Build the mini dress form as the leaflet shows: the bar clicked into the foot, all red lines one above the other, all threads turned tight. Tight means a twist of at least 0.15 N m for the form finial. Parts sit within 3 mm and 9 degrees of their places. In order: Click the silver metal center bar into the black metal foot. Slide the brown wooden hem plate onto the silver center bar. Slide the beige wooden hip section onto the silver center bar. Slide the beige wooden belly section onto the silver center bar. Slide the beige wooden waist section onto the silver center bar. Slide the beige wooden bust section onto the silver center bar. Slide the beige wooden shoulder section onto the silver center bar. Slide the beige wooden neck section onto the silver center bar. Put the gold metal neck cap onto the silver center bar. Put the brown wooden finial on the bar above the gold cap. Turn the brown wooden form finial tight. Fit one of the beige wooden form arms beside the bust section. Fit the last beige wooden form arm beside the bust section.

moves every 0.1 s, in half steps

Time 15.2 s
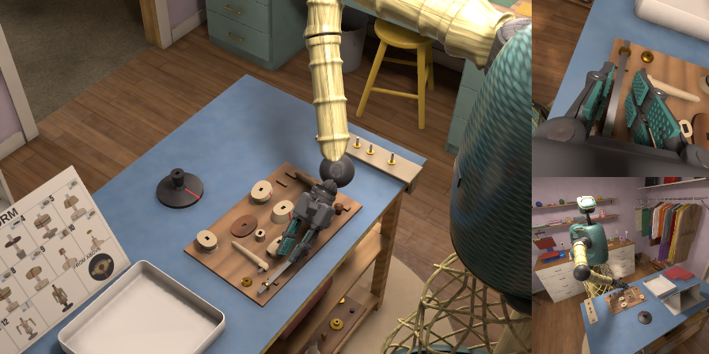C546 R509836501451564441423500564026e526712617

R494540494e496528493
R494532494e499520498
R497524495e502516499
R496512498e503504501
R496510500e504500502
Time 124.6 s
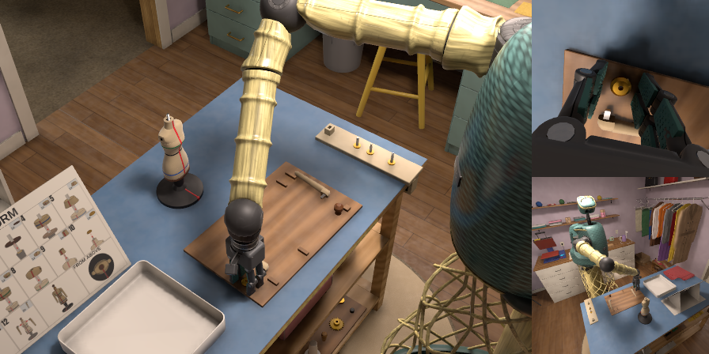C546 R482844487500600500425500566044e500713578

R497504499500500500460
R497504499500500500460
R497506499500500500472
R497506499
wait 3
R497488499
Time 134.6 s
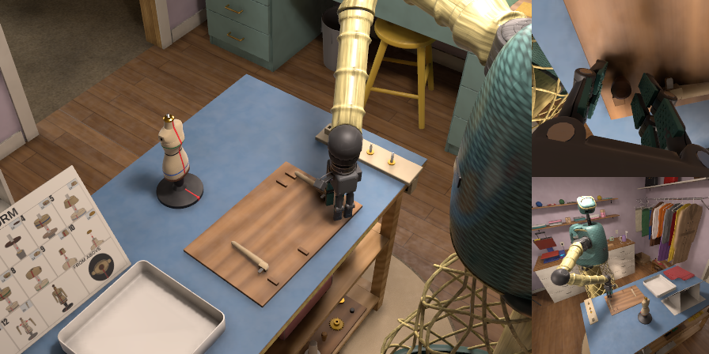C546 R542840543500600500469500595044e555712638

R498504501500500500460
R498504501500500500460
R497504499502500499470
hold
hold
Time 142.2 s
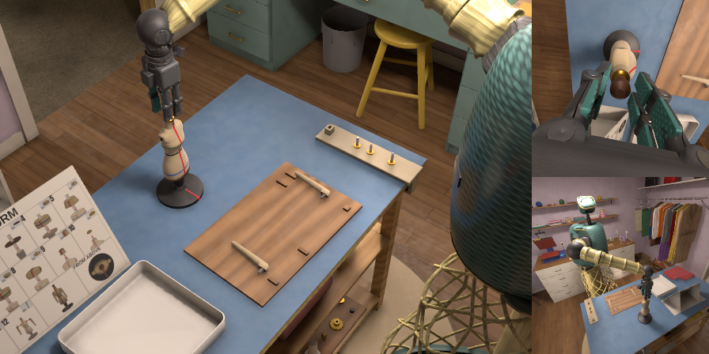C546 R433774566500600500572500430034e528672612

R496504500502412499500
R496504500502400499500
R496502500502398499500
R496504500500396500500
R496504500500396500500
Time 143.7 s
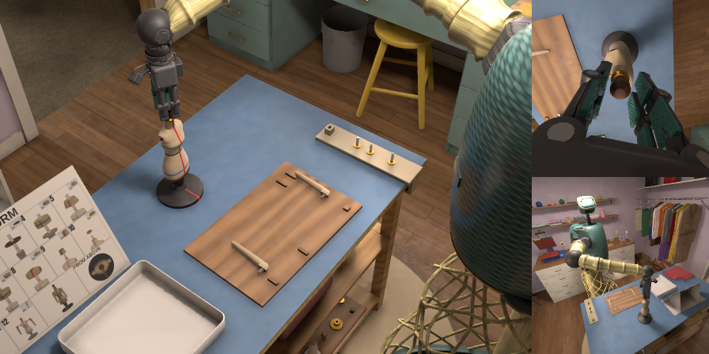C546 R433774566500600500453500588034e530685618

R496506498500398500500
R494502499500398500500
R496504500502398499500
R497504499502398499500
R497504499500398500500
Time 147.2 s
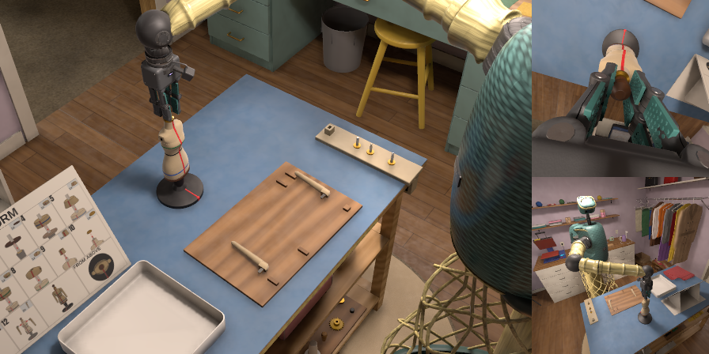C546 R433775566500600501435500424021e531691620

R497508499497604499500
R497508499497604499500
R497508499498604501500e531482523
R497508499498604501500e531482523
R497508499498604501500e530478522
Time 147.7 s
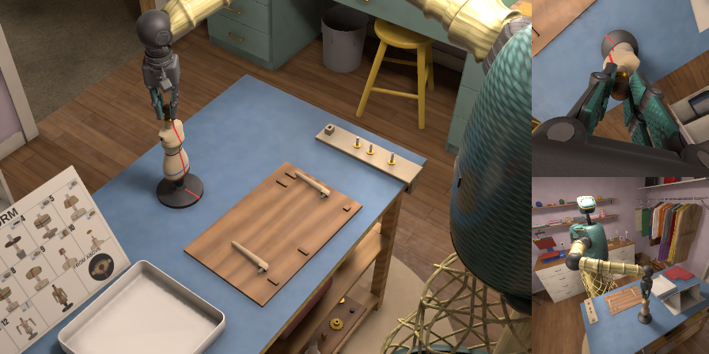C546 R433775566500600500401500511021e530689619

R497508499497604499500e526480519
R497508499497604499500
R497508499500604500500
R497508499500604500500
R497508499500604500500
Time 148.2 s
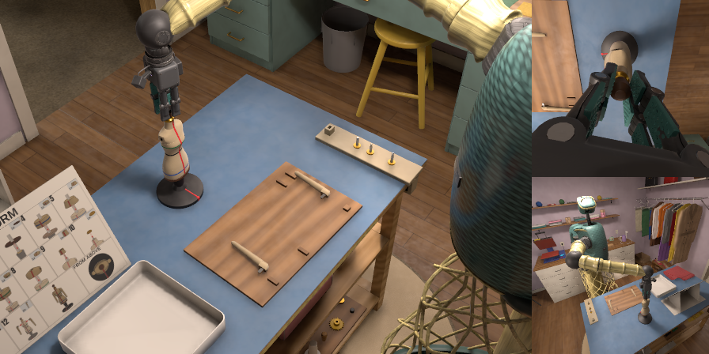C546 R433775566500600500452500588021e530686618

R496506498498604501500
R497506499498604501500
R497506499497604499500e529476520
R497506499497604499500
R497506499497604499500
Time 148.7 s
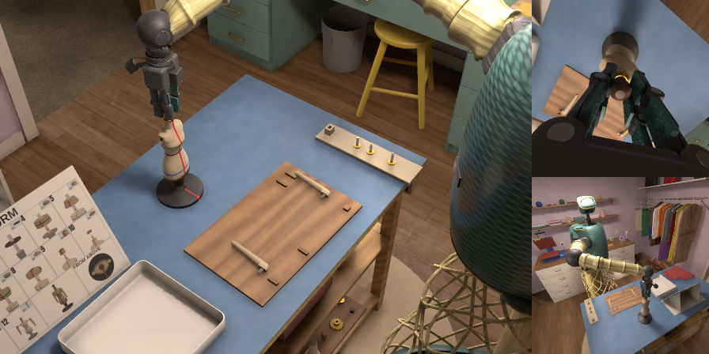C546 R433775566500600500545500589021e530683617

R497506499498602501500
R496506498498604501500
R496506498497604499500e527472516
R496506498497604499500
R497506499498602501500
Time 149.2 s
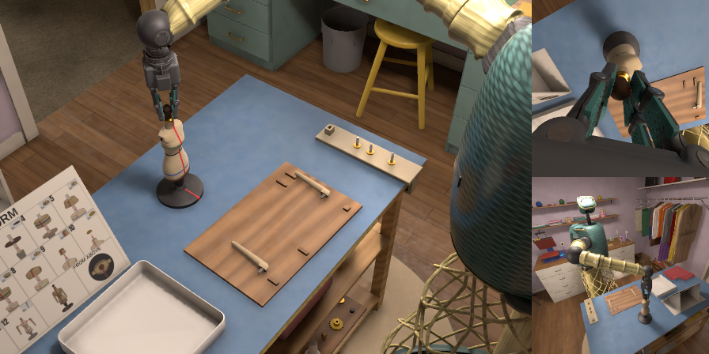C546 R433775566500600500599500513021e529679615

R497506499500602500500
R497506499500604500500
R496506498498604501500e527466514
R496506498498602501500
R497504499498580501500
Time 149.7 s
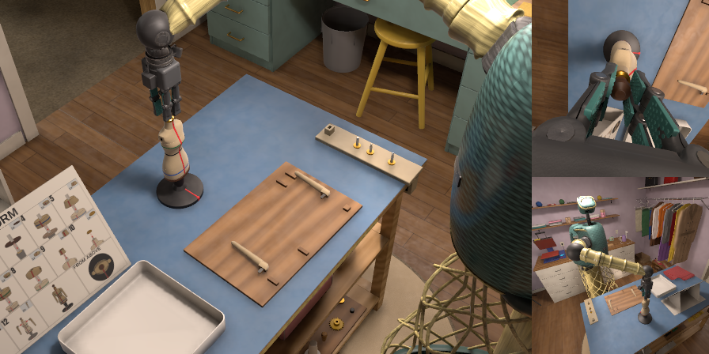C546 R433775566499600500569501428021e528674612

R497504499499540498500
hold
hold
R497504499500500500513
hold
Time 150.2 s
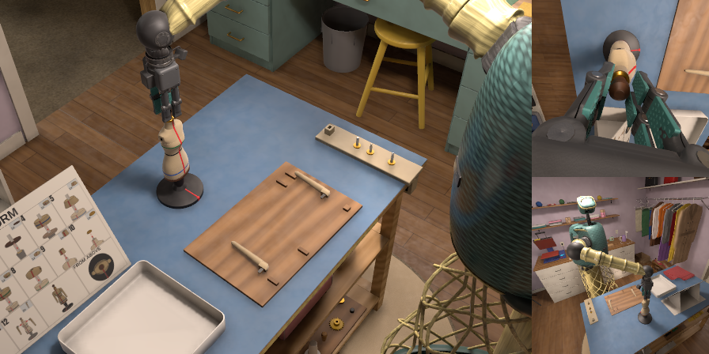C546 R433775566500600501561501421034e528673612

R496504500
hold
R494504501500496500500
R496500500500482500500
R497498499500464500500
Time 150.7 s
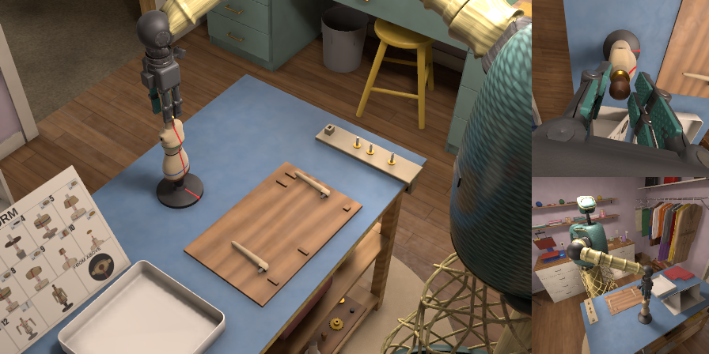C546 R433775566499600500569501427034e528673612

R496500500502436499500
R496504500502412499500
R496504500502400499500
R496504500502398499500
R496502500500396500500
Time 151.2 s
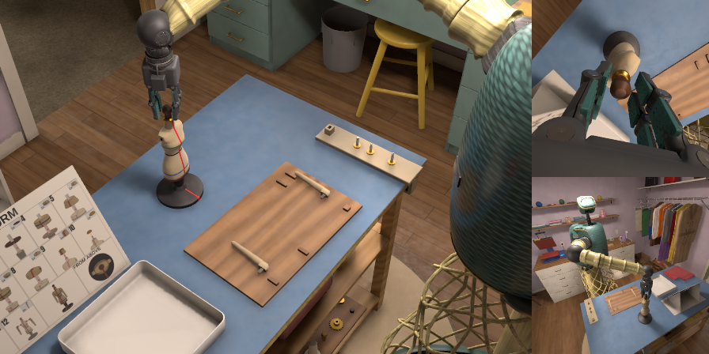C546 R433775566499600500600501503034e529677614

R496504500500398500500
R496504500502398499500
R497504499502396499500
R497504499502396499500
R496504500502398499500e532502529
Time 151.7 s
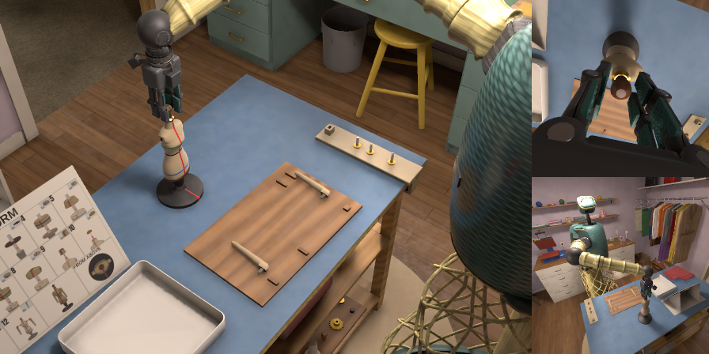C546 R433775566500600500554500584034e529680616

R496504500502398499500
R496504500500398500500
R496502500500398500500
R498502501502398499500
R497504499502398499500
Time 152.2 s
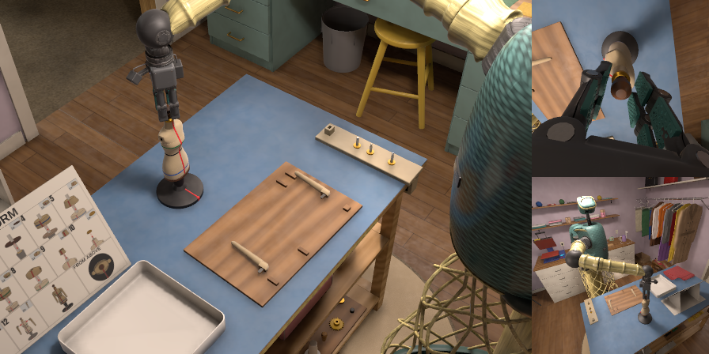C546 R433774566500600500462500592034e530684618

R496504500502396499500
R496504500502396499500
R496504500500398500500e532502529
R496504500500398500500
R496504500502398499500
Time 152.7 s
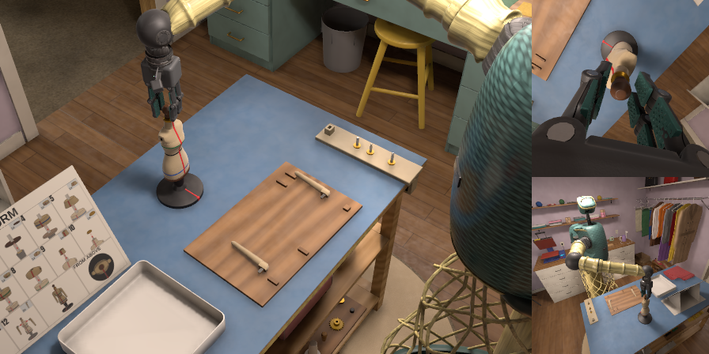C546 R433775566500600500402500521034e530688619

R497504499502398499500
R496504498502398499500
R496504500502398499500
R496504500502398499500
R496504500500398500500e531500528
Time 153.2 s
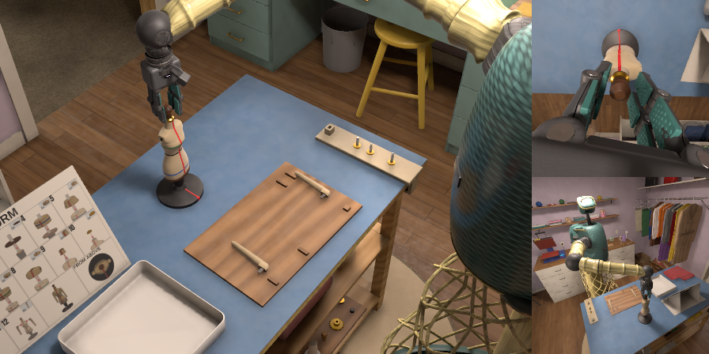C546 R433775566500600500427500432034e530690619

R497502499500396500500
R498504501502396499500
R496502500502404499500
R494504499502440499500
hold
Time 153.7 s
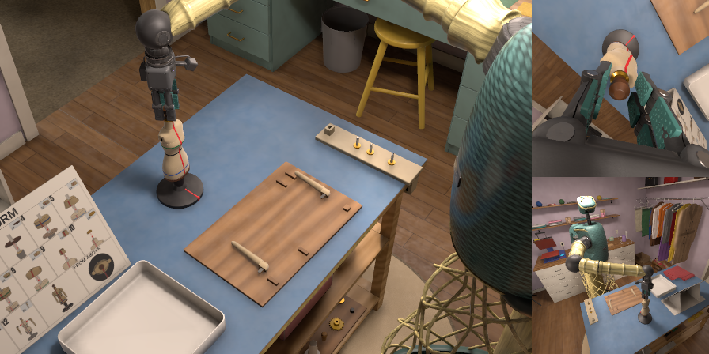C546 R433775566500600500493500400034e531692620

hold
hold
R496502500500500500482
hold
R497504499
R497504499
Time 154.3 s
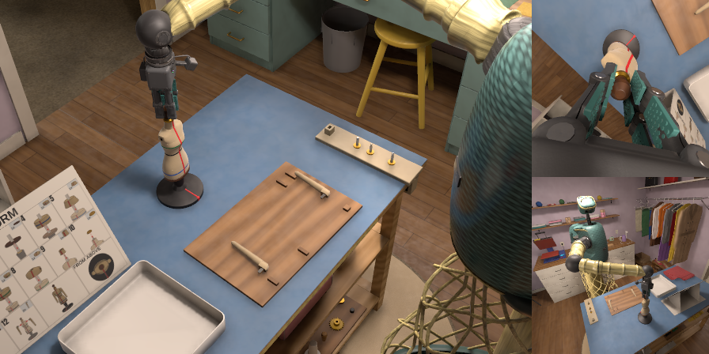C546 R433775566500600501493501400021e531692620

R497504499499504498500
R497508499499516498494
R497510499500534500500
R497510499500564500500
R496510498500590500500e527486521
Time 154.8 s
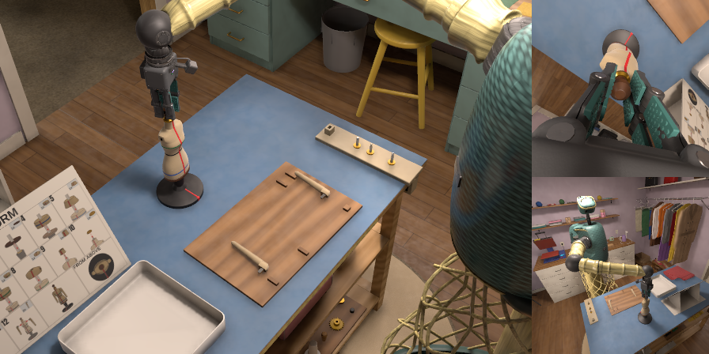C546 R433775566500600501467500406021e530691620

R496510498497602499500
R497510499497604499500
R497510499498604501500
R497510499498604501500
R497510499497604499500
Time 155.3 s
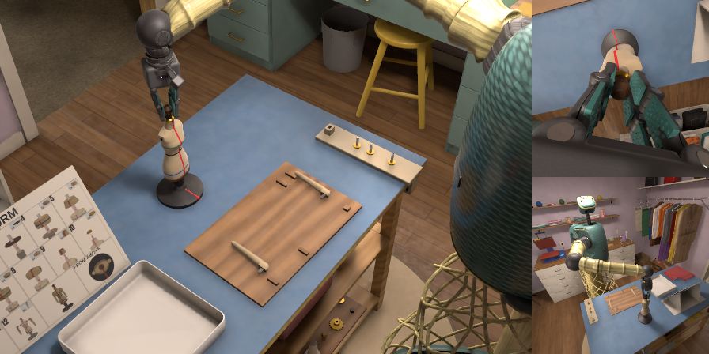C546 R433775566500600500404500472021e530689619

R497510499497604499500
R497510499499604498500
R497508499500604500500e526482519
R497508499498604501500
R497508499498604501500
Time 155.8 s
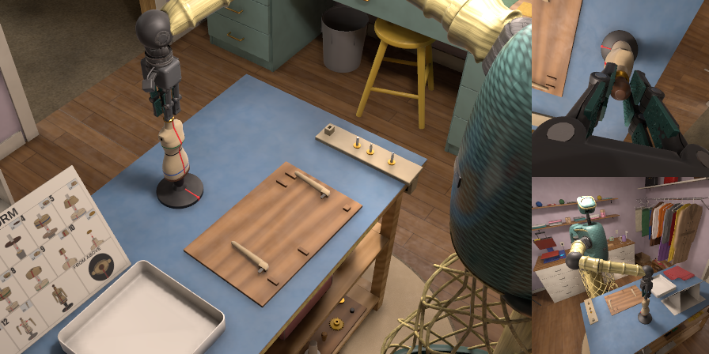C546 R433775566500600500423500563021e530687619

R497508499497604499500
R496508498499604498500
R496508498499604498500
R497508499498604501500
R497508499498604501500
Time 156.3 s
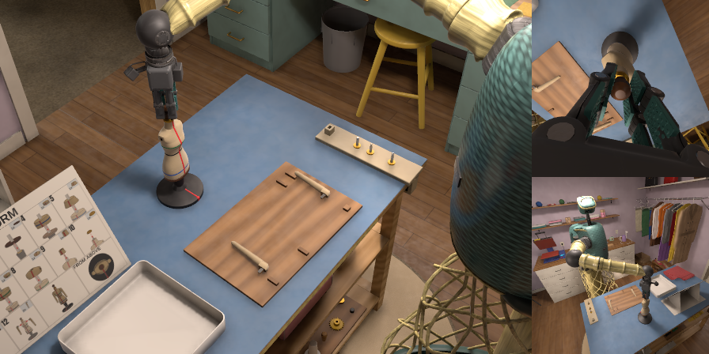C546 R433775566499600500508500600021e530683617

R497508499497604499500e528474518
R497508499497604499500e528476518
R497508499497604499500e527472516
R496508498497604499500e526470515
R496508498499604498500e525468513
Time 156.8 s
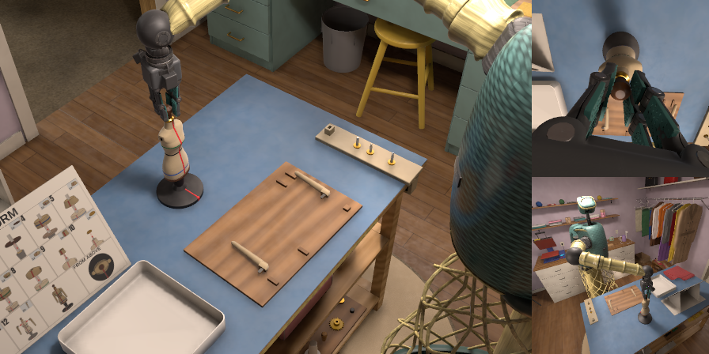C546 R433775566500600500586500550021e529680616

R496508498500604500500e528468515
R496506498498604501500e527464514
R497506499498604501500
R497506499498604501500
R496506498497604499500
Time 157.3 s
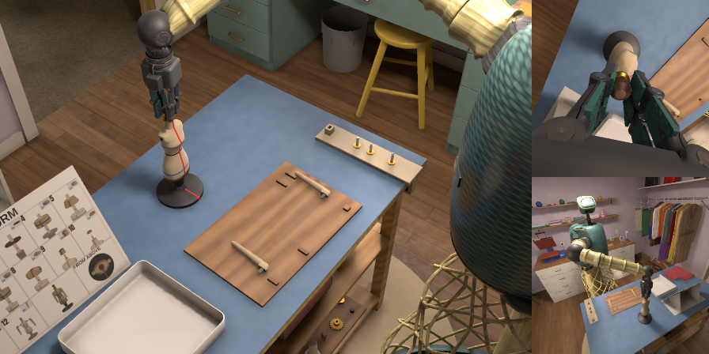C546 R433775566499600500590501457021e528675613

R496506498497596499500
R496506498500560500500
R497506499500522500500
hold
hold
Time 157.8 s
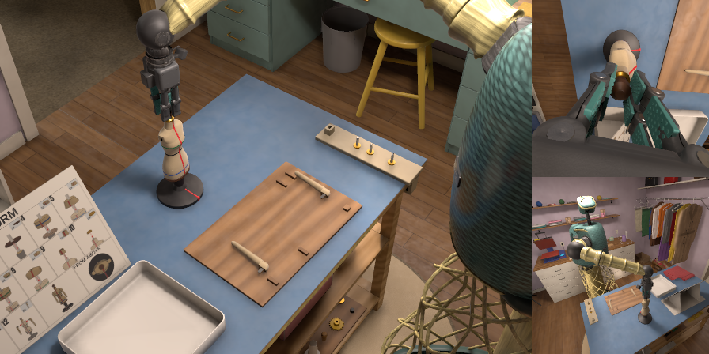C546 R433775566500600500562501421021e528672611

R496506498500500500513
hold
hold
hold
R497502502499496498500
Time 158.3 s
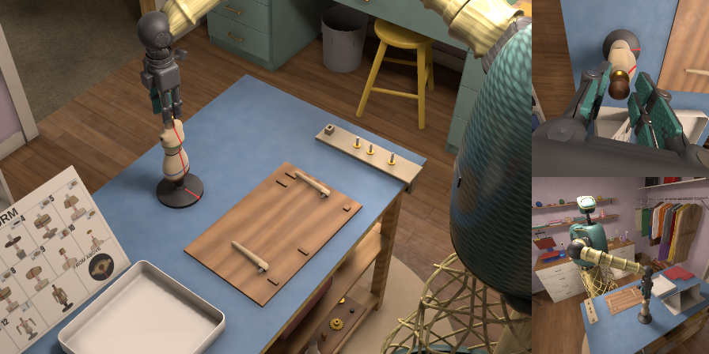C546 R433775566499600500561501421034e528672611

R497500502500482500500
R494500501502464499500
R496502500502436499500
R496504500502412499500
R496504500500400500500
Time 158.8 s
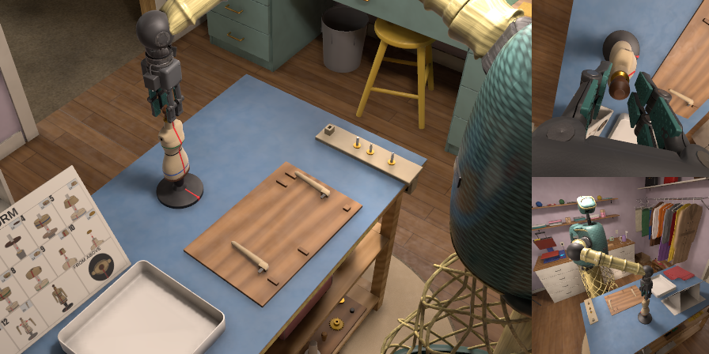C546 R433775566500600500590500457034e528674613

R496502500500398500500
R497504499502396499500e534502533
R496504500502396499500
R496504500502398499500
R496504500500398500500
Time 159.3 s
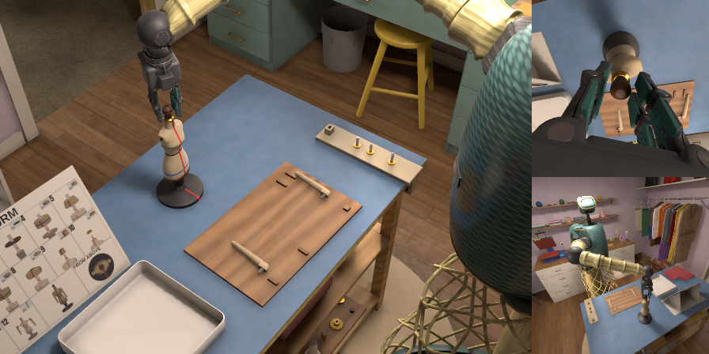C546 R433775566500600500587500550034e529679615

R497502499500398500500
R496502500502398499500
R496504500502398499500
R496504500500398500500
R497504499500398500500e533502531
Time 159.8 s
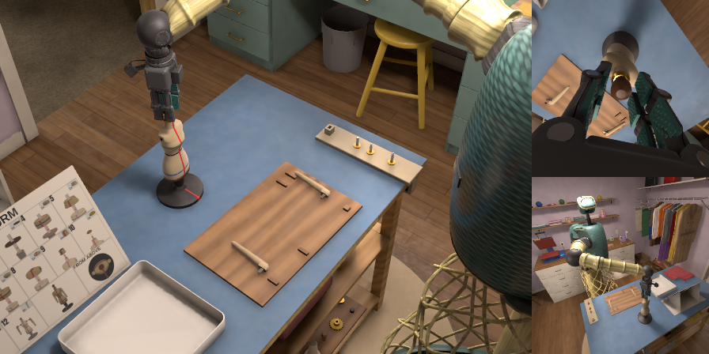C546 R433775566500600500509500600034e530683617

R496504500502396499500
R497504502502396499500
R496504500500398500500
R497504499500398500500
R497504499502398499500
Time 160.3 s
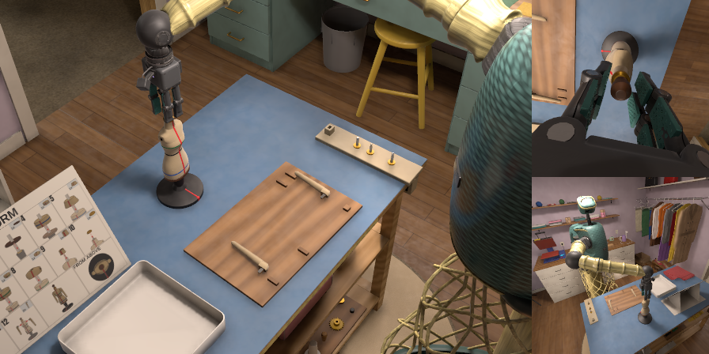C546 R433775566500600499423500564034e530686618

R494502499502398499500
R494504499502398499500e530500526
R497504499500396500500
R498504501500396500500
R497502502502398499500
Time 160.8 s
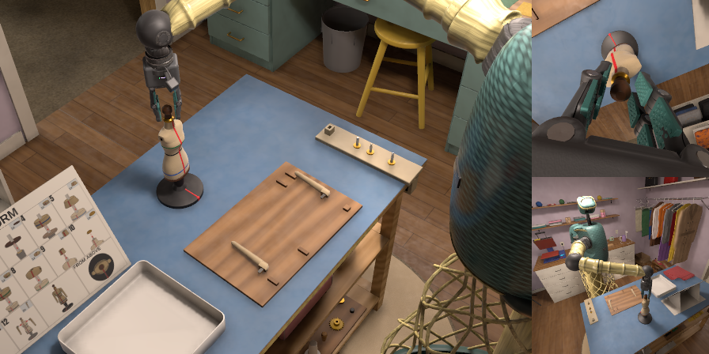C546 R433775566500600500404500473034e531689619

R496504500502398499500
R494504499502398499500
R496504500502398499500
R496504500500398500500
R496504500500404500500e531500528
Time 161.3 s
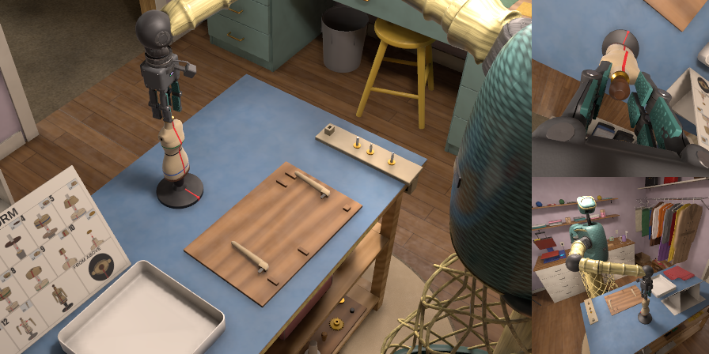C546 R433775566500600500467500406034e531691620

R497504499502440499500
hold
R497504499500496500500
hold
hold
